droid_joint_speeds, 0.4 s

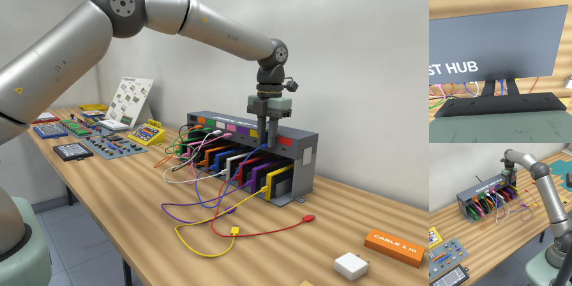R joints 11 42 -5 66 4 73 -16, 658 -153 147, 0 0 -100, 0 -100 0, 23. Torso joints 486. Base. Camera 89 -596 344, 63 73 -28, 76 -65 1

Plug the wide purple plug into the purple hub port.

[0.05, -0.34, 0.00, 0.47, -0.02, -0.14, -0.11, 0.79, 0.000, 0.000, 0.000, 0.000]
